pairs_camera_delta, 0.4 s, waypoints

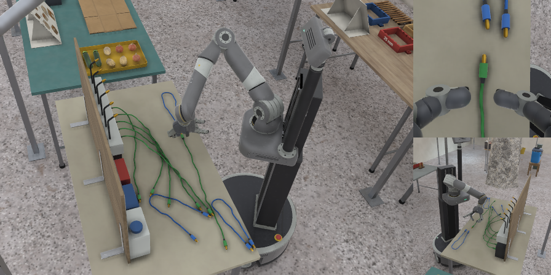R -125 -21 2174, -9 34 94, 94 -27 19, 27, tips 0 -26 158, 30 123 159, 0 24 160, -30 122 159. Base. Camera 2454, 9 -68 -73

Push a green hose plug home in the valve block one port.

position x=+4 y=+2 z=+3 rotation rx=-0.7 ry=+0.5 rz=+1.4 grip=-1 thumb thumb_x=+0 thumb_y=+0 thumb_z=+0 index index_x=+0 index_y=+3 index_z=-3 middle middle_x=+0 middle_y=+0 middle_z=+0 ring ring_x=+0 ring_y=+3 ring_z=-3 | base forward=+0 left=+0 turn_left=+0.0
